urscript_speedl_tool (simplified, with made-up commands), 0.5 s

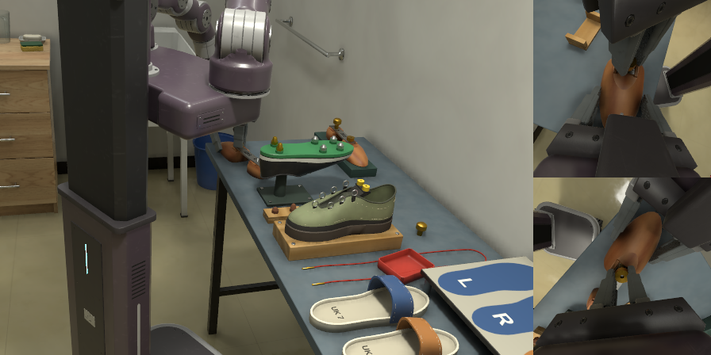R -15 702 1644, 0 100 1, 26 0 97, 22. L -45 740 1691, 37 71 -60, -85 0 -53, 73. Base. Camera 1563, 4 44 89, 100 -10 0

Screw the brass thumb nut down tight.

right: speedl(in_tool([0.000, 0.000, -0.001, 0.01, -0.01, 1.98]), a=5)
right: rq_move(255)
left: speedl(in_tool([0.000, 0.000, 0.000, 0.00, 0.00, 0.00]), a=5)
left: rq_move(58)
set_base([0.000, 0.000, 0.000])
